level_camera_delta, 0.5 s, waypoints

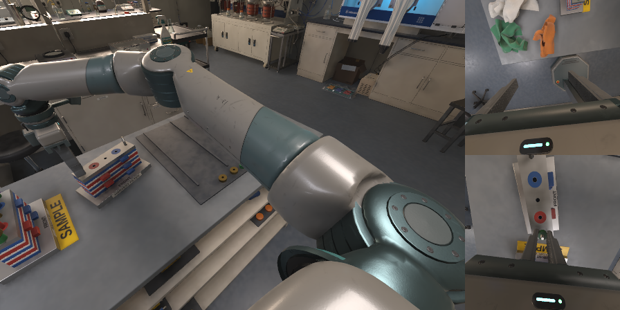R -457 443 417, 0 100 0, 69 0 -73, 21. L -500 190 -102, 1 100 0, 73 -1 69, 128. Base. Head -43 42. Camera 570, 0 68 74, 100 0 0

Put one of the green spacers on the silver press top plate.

R500506500500500500489 L500500500 B500500500 E501500
